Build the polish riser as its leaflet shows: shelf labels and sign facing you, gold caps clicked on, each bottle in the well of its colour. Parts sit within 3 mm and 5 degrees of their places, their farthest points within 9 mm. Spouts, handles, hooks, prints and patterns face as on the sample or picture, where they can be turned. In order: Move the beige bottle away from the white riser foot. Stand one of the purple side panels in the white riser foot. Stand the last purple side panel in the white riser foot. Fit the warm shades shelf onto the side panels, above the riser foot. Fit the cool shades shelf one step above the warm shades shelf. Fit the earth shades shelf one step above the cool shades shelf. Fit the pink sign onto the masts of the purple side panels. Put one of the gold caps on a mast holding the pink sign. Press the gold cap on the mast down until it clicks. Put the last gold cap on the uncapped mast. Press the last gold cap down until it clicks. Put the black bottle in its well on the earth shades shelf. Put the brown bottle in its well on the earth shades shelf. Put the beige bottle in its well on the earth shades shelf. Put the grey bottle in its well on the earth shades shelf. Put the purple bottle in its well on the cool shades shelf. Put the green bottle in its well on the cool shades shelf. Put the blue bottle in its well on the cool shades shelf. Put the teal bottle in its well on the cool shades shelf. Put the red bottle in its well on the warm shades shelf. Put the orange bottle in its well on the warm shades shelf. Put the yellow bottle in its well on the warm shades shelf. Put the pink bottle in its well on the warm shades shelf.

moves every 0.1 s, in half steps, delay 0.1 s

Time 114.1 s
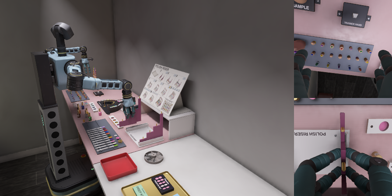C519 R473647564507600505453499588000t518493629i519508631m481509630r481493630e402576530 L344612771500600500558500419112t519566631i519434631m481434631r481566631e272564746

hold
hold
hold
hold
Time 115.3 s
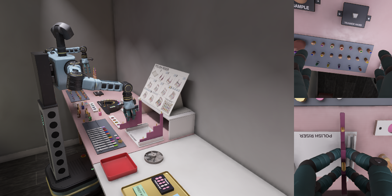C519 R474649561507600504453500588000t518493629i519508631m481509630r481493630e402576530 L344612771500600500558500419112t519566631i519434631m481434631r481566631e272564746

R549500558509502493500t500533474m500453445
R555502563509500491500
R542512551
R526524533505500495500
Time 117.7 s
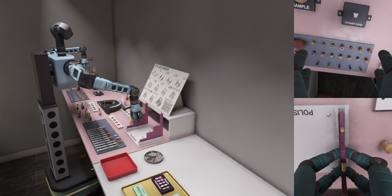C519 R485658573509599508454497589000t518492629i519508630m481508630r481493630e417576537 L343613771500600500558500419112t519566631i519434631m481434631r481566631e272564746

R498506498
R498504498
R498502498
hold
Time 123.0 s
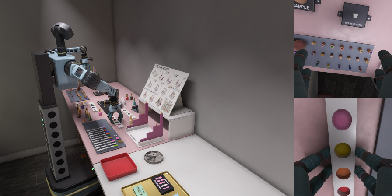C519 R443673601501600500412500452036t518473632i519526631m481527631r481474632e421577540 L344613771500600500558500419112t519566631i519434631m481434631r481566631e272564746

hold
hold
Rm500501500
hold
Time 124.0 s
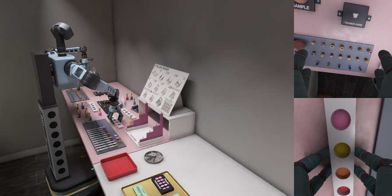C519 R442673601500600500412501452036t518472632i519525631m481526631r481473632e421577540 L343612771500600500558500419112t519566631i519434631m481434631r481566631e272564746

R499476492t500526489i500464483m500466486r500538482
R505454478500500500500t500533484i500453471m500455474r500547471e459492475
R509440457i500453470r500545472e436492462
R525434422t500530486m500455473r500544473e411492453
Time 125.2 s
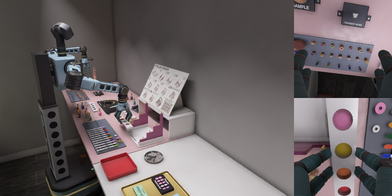C519 R465654564500600501412500453032t518477630i519525631m481526631r481477631e401575530 L344612771500600500558500419112t519566631i519434631m481434631r481566631e272564746

R609482416
R579496433
R550504450496502498500
R526506471
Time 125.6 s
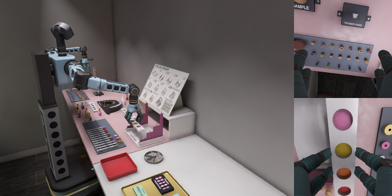C519 R483651549499600501412500453032t518477630i519525631m481526631r481477631e411575534 L344612771500600500558500419112t519566631i519434631m481434631r481566631e272564746

R512504485
hold
hold
hold
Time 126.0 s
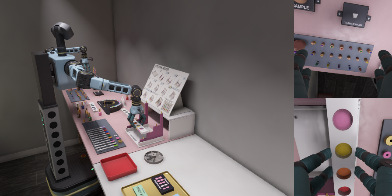C519 R487652546500600500411500454032t518477630i519525631m481526631r481477631e414575535 L344612771500600500558500419112t519566631i519434631m481434631r481566631e272564746

hold
R492508499500500502500
R486516496502502504500t501529487m500455472r500543474
R486524496
R492526497502502504500
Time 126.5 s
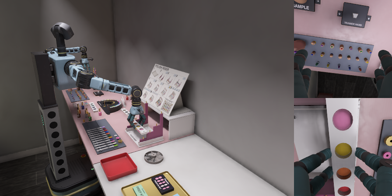C519 R486653545499600500411499454032t518477630i519525631m481525631r481477631e414575535 L344612771500600500558500419112t519566631i519434631m481434631r481566631e272564746

R496524500
R498522500
R498520500
R498522500
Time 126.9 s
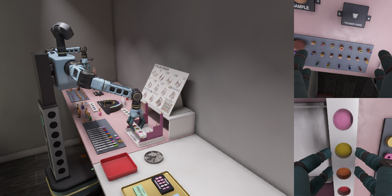C519 R485658545497600500411497455032t519477630i519525631m481525631r481477631e415576536 L344612771500600500558500419112t519566631i519434631m481434631r481566631e272564746

R498522500
R498522500
hold
hold
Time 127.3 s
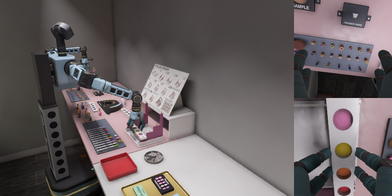C519 R485661545497600500411497455032t519477630i519525631m481525631r481477631e417576537 L344612771500600500558500419112t519566631i519434631m481434631r481566631e272564746

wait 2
R498504500500500500500t500522492i500462481m500464482r500535483
R498502500t500508498i500486496m500486496r500513496
Rt500499500i500501500m500501500r500499500
Rt500497500i500503500m500503500r500497500
Rt500495500i500505500m500505500r500495500
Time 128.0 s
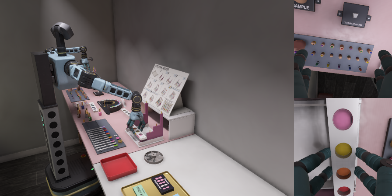C519 R485662545497600500411498455035t519475631i519526631m481527631r481476631e417576537 L344612771500600500558500419112t519566631i519434631m481434631r481566631e272564746

Rt500490500i500510500m500510500r500489500
Ri500508500
Ri500505500m500504500r500494500
Rt500498500
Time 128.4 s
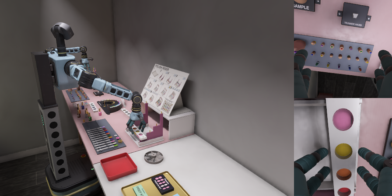C519 R485662545497600500411497455052t519466631i519534632m481535631r481467631e417576537 L344612771500600500558500419112t519566631i519434631m481434631r481566631e272564746

hold
R498486500
R496466500
R491442511
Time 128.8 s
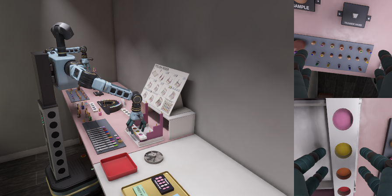C519 R485661545497600500411497455055t519465631i519535631m481536631r481465631e417576537 L344612771500600500558500419112t519566631i519434631m481434631r481566631e272564746

R480422530
R466416564e462500481
R450424601e464502482
R438444633500502500500
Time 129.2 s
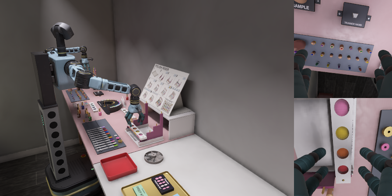C519 R482650551498600500411498455055t519465631i519535631m481535631r481465631e412575534 L344612771500600500558500419112t519566631i519434631m481434631r481566631e272564746

R431468655
R428488663
R428504667502500500500
R425514668502500500500
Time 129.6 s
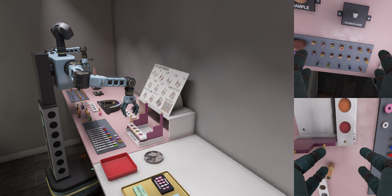C519 R472644575498600499411498455055t519465631i519535631m481535631r481465631e410575533 L344612771500600500558500419112t519566631i519434631m481434631r481566631e272564746

R421518668
R414518665
R406516660502502500500
R399514655
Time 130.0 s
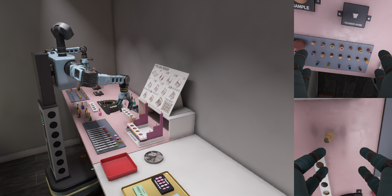C519 R460647602499600499410499455055t519465631i519535631m481535631r481465631e419575538 L344612771500600500558500419112t519566631i519434631m481434631r481566631e272564746

R391510650e589510581
R384508645e591508600
R377504638e589504613
R370502629
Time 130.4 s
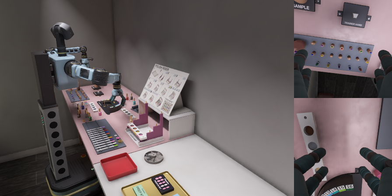C519 R443649627499600499410499456055t519465631i519535631m481535631r481465631e433576551 L344612771500600500558500419112t519566631i519434631m481434631r481566631e272564746

R362498622502500500500
R357496618
R354496611502502500500
R352500607e528522689
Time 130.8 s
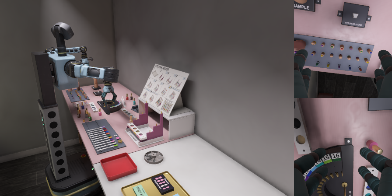C519 R422649647500600499410500456055t519465631i519535631m481535631r481465631e446578573 L344612771500600500558500419112t519566631i519434631m481434631r481566631e272564746

R355506603
R359518598
R366530595
R377548584
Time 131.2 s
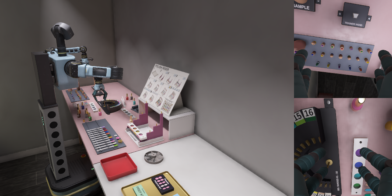C519 R399650664501600499410500457055t519465631i519535631m481535631r481465631e449582603 L344613771500600500558500419112t519566631i519434631m481434631r481566631e272564746

R392566574
R417574554
R443568535
R468550518
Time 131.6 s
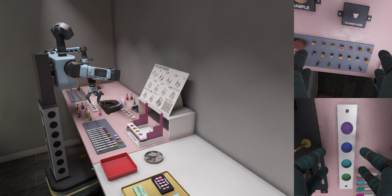C519 R383660675500600499410500457055t519465631i519535631m481535631r481465631e441591625 L343613771500600500558500419112t519566631i519434631m481434631r481566631e272564746

R485528506502500500500
R494512501
hold
hold
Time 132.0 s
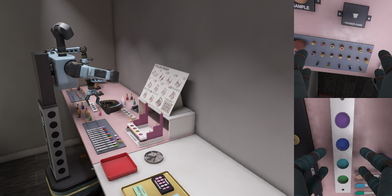C519 R380665677500600499410500457055t519465631i519535631m481535631r481465631e438594629 L344612771500600500558500419112t519566631i519434631m481434631r481566631e272564746

hold
hold
hold
R500500496
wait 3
R500518496
R500536498
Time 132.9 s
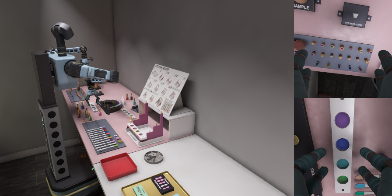C519 R380665677500600500410500457055t519465631i519535631m481535631r481465631e438595629 L344612771500600500558500419112t519566631i519434631m481434631r481566631e272564746

R500546498502502500500e494514501
R500542498
hold
R500514496
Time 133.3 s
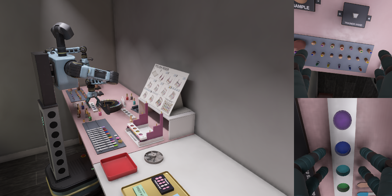C519 R381671677500600500409500458055t519465631i519535631m481535631r481465631e437597629 L344612771500600500558500419112t519566631i519434631m481434631r481566631e272564746

hold
R500502498
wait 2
Rt500510500i500486499m500490500r500514499
hold
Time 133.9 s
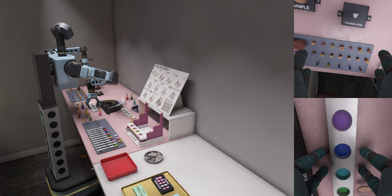C519 R381673677500600500409500458055t519465631i519535631m481535631r481465631e437597629 L343612771500600500558500419112t519566631i519434631m481434631r481566631e272564746

Rr500511499
Ri500499501r500500501
Rt499504501i500504502m500495500r500499501
Rt499505501i500507502m500493500r500498501
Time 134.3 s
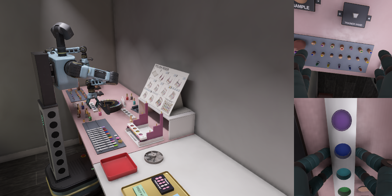C519 R380673677500600500409500458037t519473631i519527631m481528631r481474631e437597629 L343612771500600500558500419112t519566631i519434631m481434631r481566631e272564746

hold
Rt500501499m500498499r500501500
Rt500500498m500497499
Rt500500497m500497498
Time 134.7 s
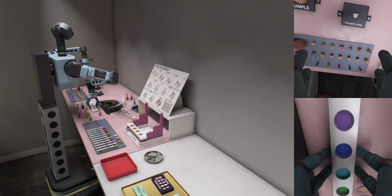C519 R381673677500600500409500458038t518474632i519528632m481526632r481473632e437597629 L344613771500600500558500419112t519566631i519434631m481434631r481566631e272564746

Rm500496498r500503500
Rm500495498
Rt500502501
hold
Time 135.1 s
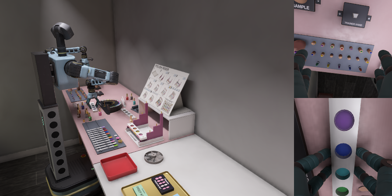C519 R381673677500600500409500458038t519474629i519528632m481526630r481473632e437597629 L344612771500600500558500419112t519566631i519434631m481434631r481566631e272564746

R501492494t500497502i500493499m500502501r500502499
R505470491
R512444485i500492499
R521420476500498500500t500508498i500489497m500490498r500512497
R525420473t500521494i500474489m500472490r500529489
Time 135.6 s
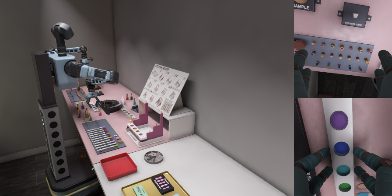C519 R381669676500600500409500458036t518471631i519523632m481527631r481474631e438595628 L343613771500600500558500419112t519566631i519434631m481434631r481566631e272564746

R525432475t500531487i500462477m500458478r500541477
R518454482t500501502i500500502m500499502r500500502
R511474489t500495505i500509508m500507506r500492507
hold
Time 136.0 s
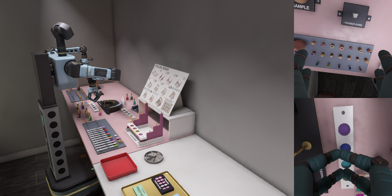C519 R385658673500600501410500457000t519490626i519502623m481507625r481495625e442589623 L344612771500600500558500419112t519566631i519434631m481434631r481566631e272564746

Rt500501501i500502503m500501502r500498503
Rt500504500i500497501m500497501r500503501
Rt500504500i500496500r500504500
Rt500504500i500496500m500496500r500505500
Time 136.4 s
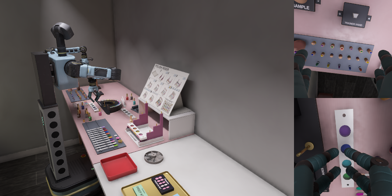C519 R386656672500600500410500457007t518487631i519509631m481512631r481489631e443589622 L343612771500600500558500419112t519566631i519434631m481434631r481566631e272564746

Rt500504500i500496500m500495500r500505500
R500502500t500494500i500510500m500507500r500492500
R497510506500496500500t500481500i500523500m500520500r500479500
R492522513500492498500t500475500i500528500m500526500r500473500
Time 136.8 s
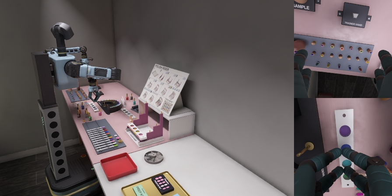C519 R386656672500600500410500457001t518490631i519507631m481509631r481492631e443589622 L344612771500600500558500419112t519566631i519434631m481434631r481566631e272564746

R486534518500492498500r500479500
R478540519500492500500
R476540515
R479532510
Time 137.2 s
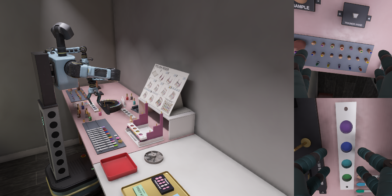C519 R384661675500600500411500454051t518466631i519533631m481533631r481467631e440591626 L344612771500600500558500419112t519566631i519434631m481434631r481566631e272564746

R487520505
R492510499
hold
hold
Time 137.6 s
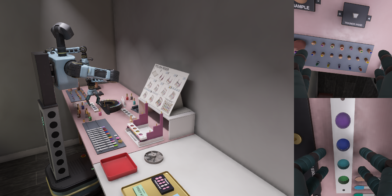C519 R381665677500600499412500452054t518465631i519535631m481535631r481465631e438594628 L343612771500600500558500419112t519566631i519434631m481434631r481566631e272564746

hold
R500518498
R500536498
R500544498
R498540498
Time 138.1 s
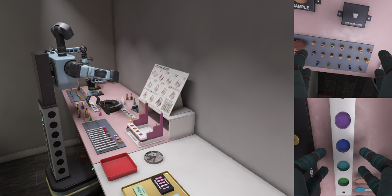C519 R381668677500600500412500453054t518465631i519535631m481535631r481465631e438595628 L343612771500600500558500419112t519566631i519434631m481434631r481566631e272564746

R500528498
R498514498502498500500
hold
hold
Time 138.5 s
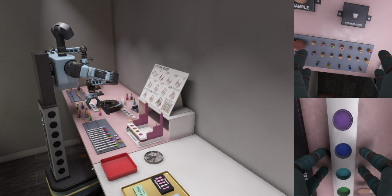C519 R381673677500600500412500452054t518465631i519535631m481535631r481465631e437597628 L344612771500600500558500419112t519566631i519434631m481434631r481566631e272564746

hold
Rt500510500i500487500m500487500r500514500
hold
Ri500489500m500490500r500512500
Ri500499500m500500501r500500501
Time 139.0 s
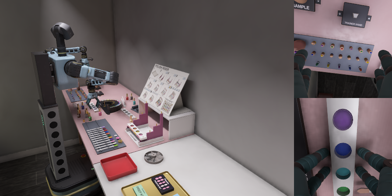C519 R381673677500600500412500452041t518472631i519529631m481527631r481472631e437597628 L343612771500600500558500419112t519566631i519434631m481434631r481566631e272564746

Rt500502500i500504501r500495501
Rt500503500i500506501r500492501
hold
hold
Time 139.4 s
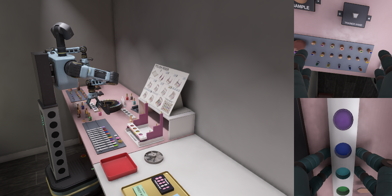C519 R381673677500600501412500452038t519474631i519528632m481526632r481472632e437597628 L343613771500600500558500419112t519566631i519434631m481434631r481566631e272564746

hold
hold
Rt500499500i500494499m500498499r500508498
Ri500490498m500497498r500509498
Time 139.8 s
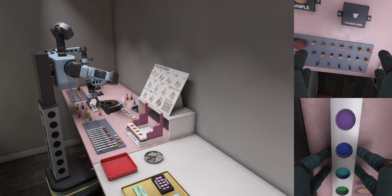C519 R381673677500600501412500452038t519475631i519529632m481527632r481469632e437597628 L343612771500600500558500419112t519566631i519434631m481434631r481566631e272564746

Ri500487497m500496497
Ri500486496m500496497
Ri500486497m500496498r500506499
Rt500501500i500487497m500496500
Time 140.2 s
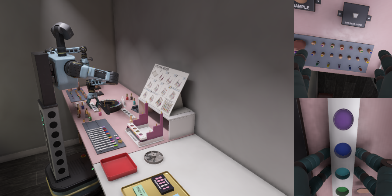C519 R381673677500600500412500452036t519474631i519525631m481525630r481473631e437597628 L343612771500600500558500419112t519566631i519434631m481434631r481566631e272564746

hold
hold
hold
Rt500512497i500484495m500485496r500518495
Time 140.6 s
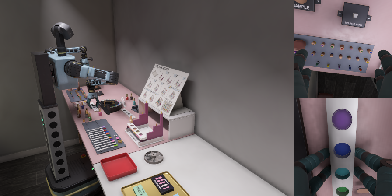C519 R381673677500600500412500452035t518473631i519524631m481525630r481473631e437597628 L343612771500600500558500419112t519566631i519434631m481434631r481566631e272564746

R502496498t500523491i500467485m500468486r500534485
R506478497t500532485i500455473m500457475r500546473
R513456493t500530486r500545474
R522430488t500529487r500544475e524456485
